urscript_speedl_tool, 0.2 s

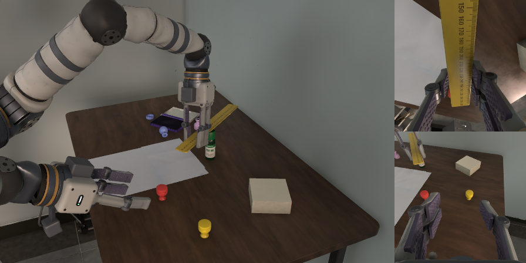R -124 422 545, 68 50 53, 61 0 -79, 62. L -9 480 846, -3 96 -28, 86 -11 -50, 32. Camera 589, 0 48 88, 100 1 0

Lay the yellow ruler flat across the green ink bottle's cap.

speedl(in_tool([0.000, 0.000, 0.000, 0.00, 0.00, 0.00]), a=5) # right
rq_move(124) # right
speedl(in_tool([0.007, -0.004, 0.032, 0.00, 0.00, 0.00]), a=5) # left
rq_move(196) # left
